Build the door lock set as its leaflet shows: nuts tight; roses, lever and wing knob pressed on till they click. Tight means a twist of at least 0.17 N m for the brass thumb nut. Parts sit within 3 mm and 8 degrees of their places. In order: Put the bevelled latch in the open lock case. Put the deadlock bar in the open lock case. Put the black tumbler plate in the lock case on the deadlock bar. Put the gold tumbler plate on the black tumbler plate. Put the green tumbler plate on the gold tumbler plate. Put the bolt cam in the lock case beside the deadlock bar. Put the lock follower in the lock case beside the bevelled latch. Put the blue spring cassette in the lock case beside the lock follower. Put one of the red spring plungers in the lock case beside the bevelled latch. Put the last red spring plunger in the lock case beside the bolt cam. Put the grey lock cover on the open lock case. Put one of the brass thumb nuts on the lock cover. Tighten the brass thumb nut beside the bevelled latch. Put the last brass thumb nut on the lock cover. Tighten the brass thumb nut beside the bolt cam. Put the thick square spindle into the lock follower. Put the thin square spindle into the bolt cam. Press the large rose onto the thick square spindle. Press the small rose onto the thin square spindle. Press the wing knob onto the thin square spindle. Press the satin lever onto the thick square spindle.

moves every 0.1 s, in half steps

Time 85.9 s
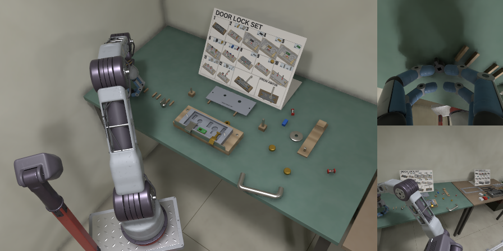C550 R405782537497598479599500487016t518483631i518515631m482512631r482487631e416685462

Rm500495500r500505500
Ri500501500m500495500r500505500
Rm500495500r500505500
Rm500496500r500505500
Rt500504499i500496498m500497498r500502498
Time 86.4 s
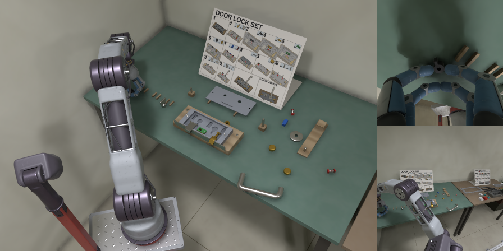C550 R404782537497598479599500487018t518482631i518516631m482507632r482493631e416685463

Rt500504500i500498500m500498500r500502500
Rt500506500i500495500m500498499r500503499
Rt500503499i500498499m500497498r500503499
Rt500504498i500494497m500494496r500506496
R500488500i500494496
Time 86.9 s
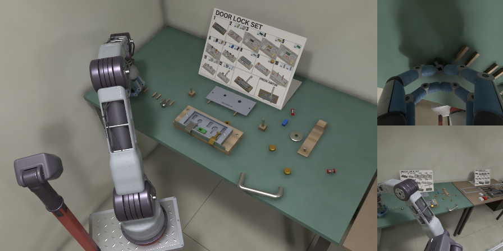C550 R404782537497598479599500487014t518485631i518515631m482506631r482494631e416685462

R500462500t500504498i500493497m500493497r500507497
R505432498502496501500t500505498i500493497m500492497r500507497
R515406491502490501500
R539412476503470503500
R571444457508444506500
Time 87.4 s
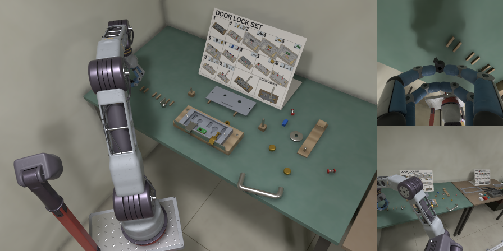C550 R408765535498598481600501496013t518485631i518515631m482505631r482494631e418680455

R596476442510426507500
R605492435511418505500
R606500433508414501500
R606500433508414501500
R606500433507414499500
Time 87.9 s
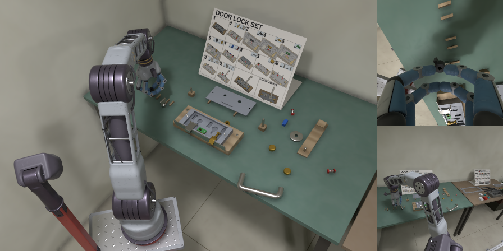C550 R437762517505600492573502569013t518485631i518515631m482505631r482494631e426669435

R606500433505414498500
R603500434504414495500
R605500435503414493500
R605500435502414490500
R606500433500416489500
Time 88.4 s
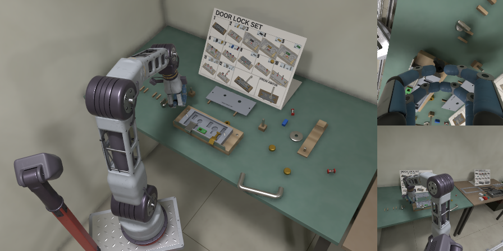C550 R465762500513599503505496600013t518485631i518515631m482505631r482494631e430664416

R603500436499418488500
R599500439499420487500
R579512450499434488500
R551528468498458490500
R524532486498480495500
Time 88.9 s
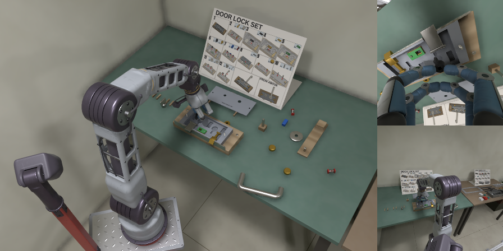C550 R484765488517598510454499589013t518485631i518515631m482505631r482494631e430663407

R508518497
hold
hold
R500500500
R500500500498504499500
R501502498497508501500
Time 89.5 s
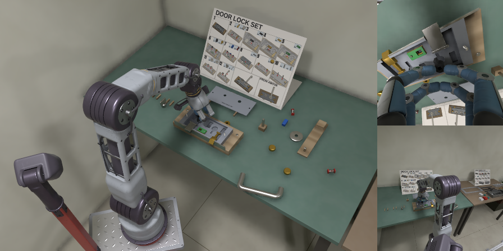C550 R485767488518598510452500588013t518485631i518515631m482505631r482494631e431663408

R501504498494514504500
R501504498494516504500
R500510500494512504500
R500516500497506503500
R500520500
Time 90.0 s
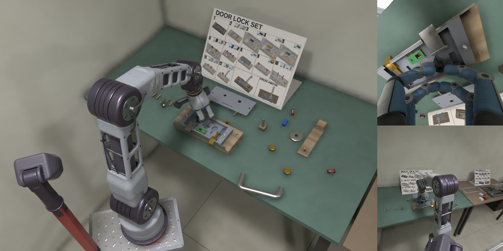C550 R485769487516599504461503592013t518485631i518515631m482505631r482494631e433664412

R500510500500502500500
hold
hold
hold
R500504500
R500506500503500499500
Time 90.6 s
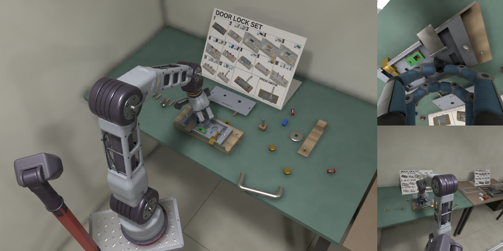C550 R485771487516599504462503592013t518485631i518515631m482505631r482494631e433664413

R500508500
R499508497
R500508500
R500506500
hold
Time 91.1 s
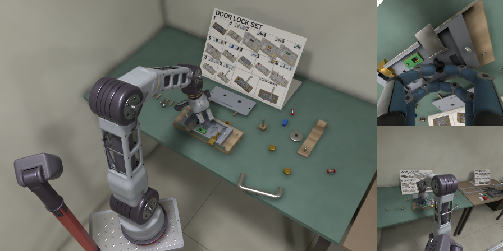C550 R485773487516599505462502592013t518485631i518515631m482505631r482494631e433664413

hold
R500500500
hold
Rt500504498i500494498m500494497r500506497
Rt500501499i500498499m500498499r500502499
Rt500499500i500501500m500501500r500499500
hold
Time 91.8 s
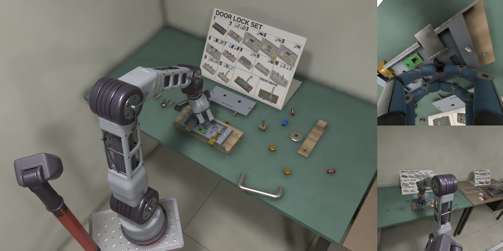C550 R485773487517599505462502592013t518485631i518515631m482506632r482493632e433664413

Rt500498500i500502500
Rt500497500i500504500m500505499r500495499
Rt500495500i500506500m500511499r500490499
Rt500495499i500506499m500512499r500489499
Rt500498500i500504500r500492500
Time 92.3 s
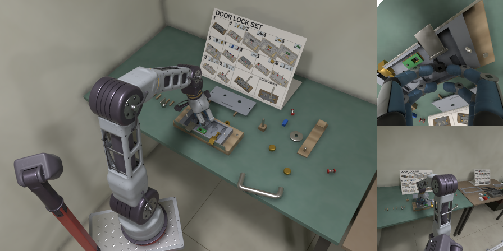C550 R485773487517599505462502592024t518480631i518520631m482515631r482485630e433664413

Rt500501500i500501500
Ri500499500
Ri500497500
hold
hold
R500482500t500496500i500503500m500504500r500497500
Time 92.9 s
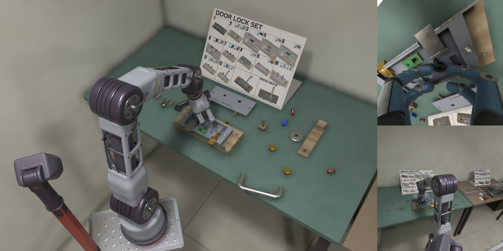C550 R485773487517599505462502592022t518481631i518519631m482519631r482481631e433664413

R504464502t500493500i500507500m500507500r500493500
R511456500499496502500t500490501i500510500m500510500r500490500
R519460502497490503500i500508500
R531468503496482505500t500496500
R542480503495476507500
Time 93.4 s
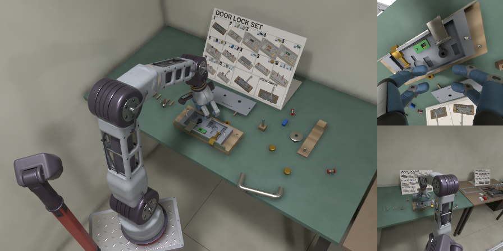C550 R490763488514599504453502588043t518470632i518529631m482529631r482471631e433664411

R547490503494474508500t500499499
R549496504494474508500
R549500504494472508500
R549502504495472507500
R549504504495472507500
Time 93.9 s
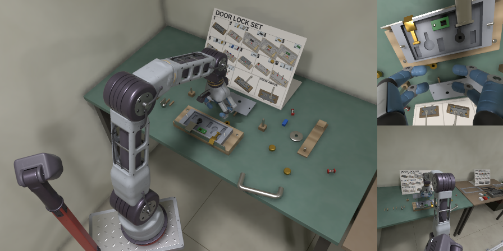C550 R502762488506600502433502574044t518470631i518530631m482530631r482470631e441666418

R549508504497474507500
R546522505497476507500
R538536504498478505500
R523548502498486504500
R511546500499494502500
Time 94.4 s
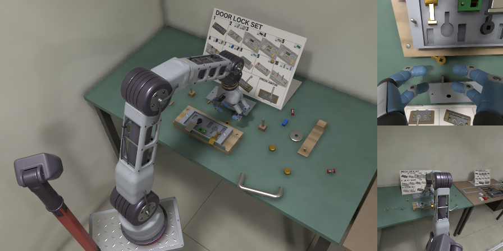C550 R511771489500600500421500561044t518470631i518530631m482530631r482470631e451670425

R502530501
R500512500
hold
hold
R500520500
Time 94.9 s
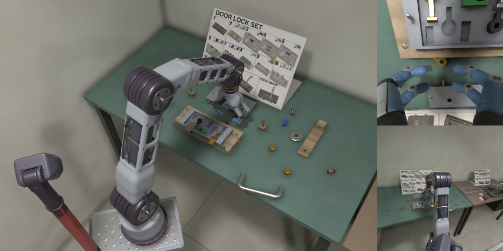C550 R511773489500600500421500561044t518470631i518530631m482530631r482470631e452671427

R501540498
R501548498500502500500
R501540498
R500524500
R500510500
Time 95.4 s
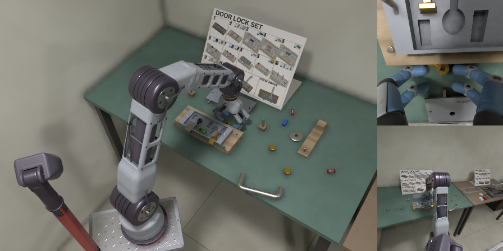C550 R512783489500600500421500562044t518470631i518530631m482530631r482470631e455672429

hold
hold
Rt500503500i500498500m500498500r500502500
Rt500506500i500495500m500495500r500505500
Rt500506500i500495500m500495500r500505500
Ri500495500m500495500r500505500
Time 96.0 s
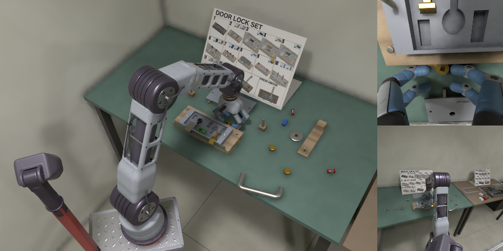C550 R512783489500600500421500562034t518475631i518526631m482526631r482475631e455672429

Rt500502500i500495500m500495500r500505500
Rt500502500i500495500m500495500r500505500
Rt500502500i500495500m500495500r500505500
Rt500503500i500495500m500495500r500505500
Rt500503500i500499500m500495500r500505500
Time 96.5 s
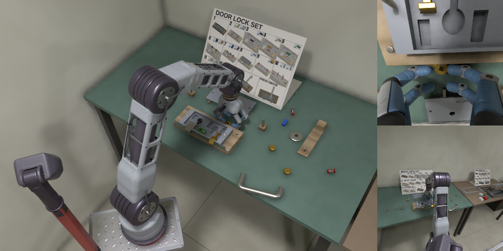C550 R512783489500600500421500562027t518478631i518520631m482519631r482481631e455672429

Rt500504500m500495500r500505500
Rt500505499m500495500r500505500
Rt500505499m500495500r500505500
Rt500506499m500495500r500505500
hold
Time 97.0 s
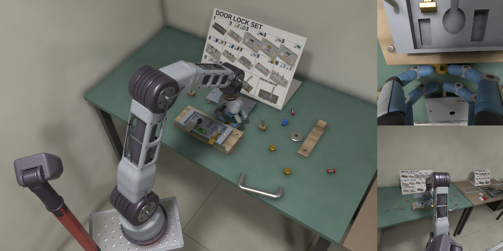C550 R512783489500600500421500562024t518482632i518521631m482511631r482489631e455672429

Rt500506499
Rt500506499
hold
R498502499500502500500t500506498i500499499
R500502504500510500500t500502498i500498499m500499500r500501500
R502502510500520500500t500504497i500494498m500496498r500504498
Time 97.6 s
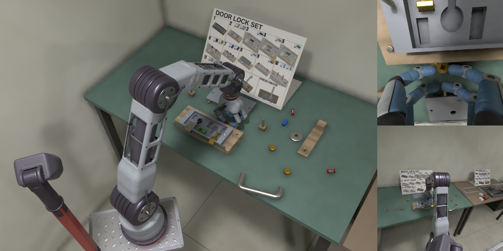C550 R512783489500600500424500565019t518486631i518521631m482509631r482491631e455672430

R504502511500524500500t500504497i500493498m500495497r500505497
R505500509500526500500t500504498i500494498m500494497r500506497
R504500506500526500500t500503498i500495498m500497499r500503499
R505500504500524500500t500502499i500497499m500499500r500501500
R505500502500524500500
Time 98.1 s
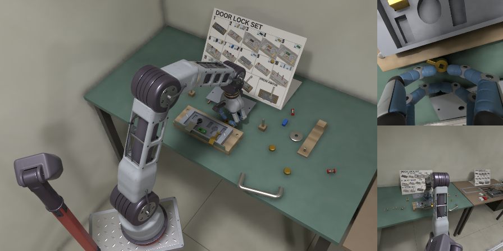C550 R513783491500600500440500580017t518487631i518520631m482507629r482493629e456673431

R504500502500522500500
R502500501500514500500
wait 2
Rt500501499
Ri500499500m500499500r500501500
Rt500499500i500501500m500501500r500499500
hold
Rt500498500i500502500m500501500r500499500
Rt500496500i500504500m500508500r500492500
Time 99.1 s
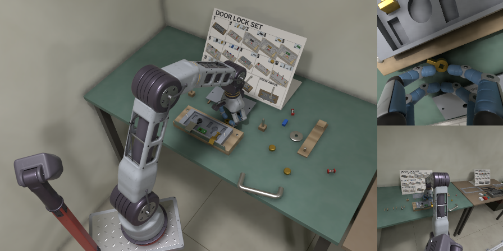C550 R514783491500600500447500585020t518485631i518521631m482508630r482492630e457674431

Rt500493500i500507500m500512501r500488501
Rt500491501i500510500m500515501r500485501
Rt500490500i500511504m500514501r500486501
Rt500490501i500510507m500512500r500488500
Ri500506505
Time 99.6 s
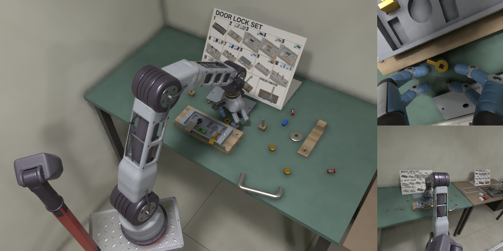C550 R514783491500600500447500585048t518471631i518536636m482527631r482473631e457674431

Ri500502501
Rt500500499i500498498
Ri500498497
Ri500497496
Ri500498496
Ri500497497
hold
Ri500498499
hold
Ri500499500
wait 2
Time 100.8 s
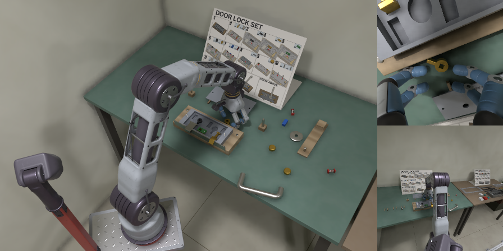C550 R514783491500600500447500585044t518470631i518530630m482530631r482470631e457674431

R500476500503498499500t500504500i500497500m500497500r500503500
R497454501503492497500t500505500i500495500m500495500r500505500
R492446503513464490500i500495500r500505500
R486458507521438483500t500500499i500498499m500498499r500502499
R485472504521436481500t500502498i500496498m500495498r500505498
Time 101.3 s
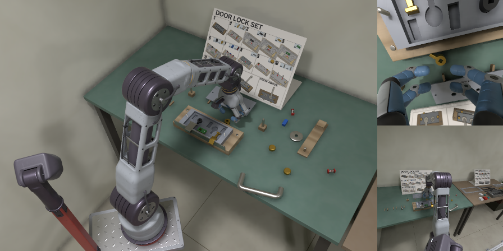C550 R513774492504600506434498575035t518475631i518526630m482526630r482475630e450669425

R489490506516450483500t501500500i500499500m500499500r500501500
R495500502509472489500t500499500i500498500m500499500r500502500
R497500501t500502500i500495499m500496499r500504499
Rt500500501i500500501m500500501r500500501
Rt500501501m500501501r500498501
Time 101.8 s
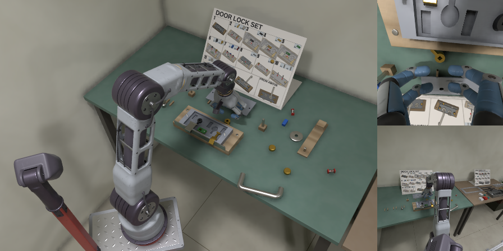C550 R511772493511598518414500551030t518476630i518522629m482522629r482479629e446667420

R500504500
R500520500
R500538500i500501500
R500546500m500501500
R498542499
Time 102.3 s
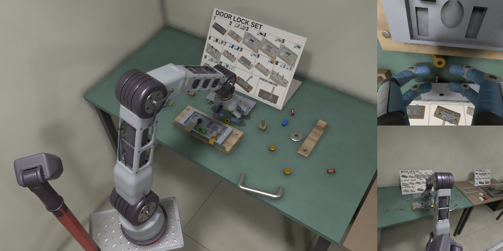C550 R511778493511598518414500552032t518476631i518524631m482524630r482476630e448668423

R500524500500498500500
R500508500
hold
hold
Rt500504500i500497500m500497500r500503500
Rt500505500i500495500m500495500r500505500
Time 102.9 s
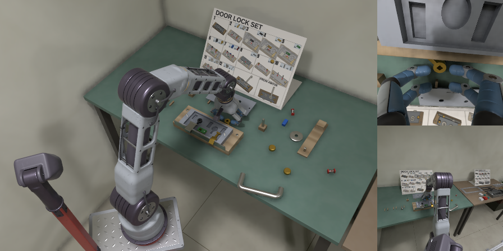C550 R511781493510598518414500551029t518478631i518523631m482523630r482477630e449669424

Rt500505500
Ri500495500m500495500r500505500
Rt500502500i500495500m500495500r500505500
Rt500502500i500495500m500495500r500505500
Rt500503500i500495500m500495500r500505500
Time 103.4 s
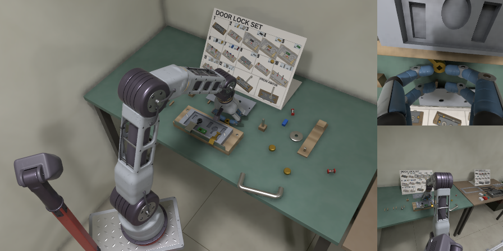C550 R511781493510598518414500551018t518482631i518516631m482516630r482484630e449669424

Rt500503500i500495500m500495500r500505500
Rt500499499i500500499m500495500r500505500
Ri500500499m500495500r500505500
Rm500495500r500505500
Rt500499500m500495500r500505500
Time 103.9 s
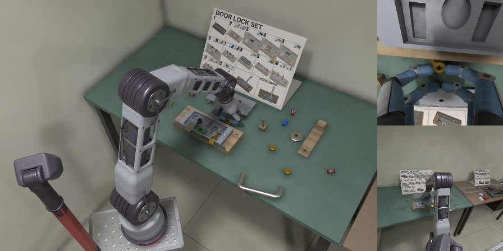C550 R511781493510598518414500551019t518481630i518516631m482509631r482492631e449669424

Rm500495500r500505500
Rt500503500i500498499m500499499r500501499
Rt500506499i500494498m500496497r500504497
Rt500505500i500497500m500497500r500503500
Rt500503499i500497499m500497499r500503499
Rt500505497i500494496m500495497r500505497
Rt500506496i500491495m500492495r500508495
R502492501
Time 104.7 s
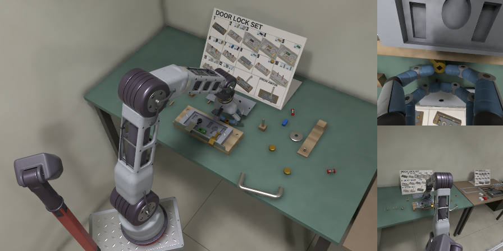C550 R511781493510598518414500551017t518483631i518517631m482506630r482494630e449669424

R503476503t500507497i500490495m500492496r500508496
R503446503500502500500i500490496
R500416500500504500500
R488410482500526500500
R470432454497560501500
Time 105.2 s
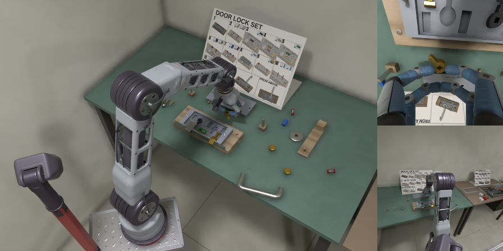C550 R510766492512598517418500557017t518483632i518517632m482506630r482494630e444666418

R456462432497586501500
R452484426500594500500
R460508437501580498500
R474530460501552498500
R487534481500526500500
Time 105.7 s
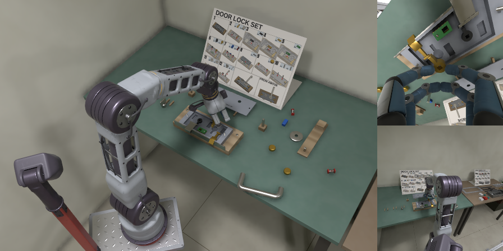C550 R501764477520598507471499596017t518483632i518517632m482506630r482494630e432663407

R494520493
hold
R500500500
hold
hold
R500502500500502504500
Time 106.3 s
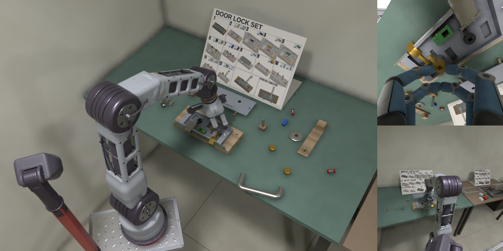C550 R500767476520598506475499597017t518483632i518517632m482506630r482494630e432663407

R502508501499502506500
R502516501499502506500
R500522500
R498516499
hold
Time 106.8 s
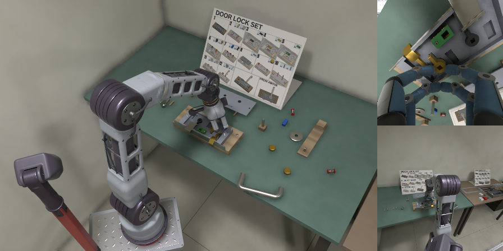C550 R500770476517598506476499597017t518483632i518517632m482506630r482494630e435664409

R500500500
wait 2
R500502500499498497500
R500504500500496496500
R500506500
R500508500
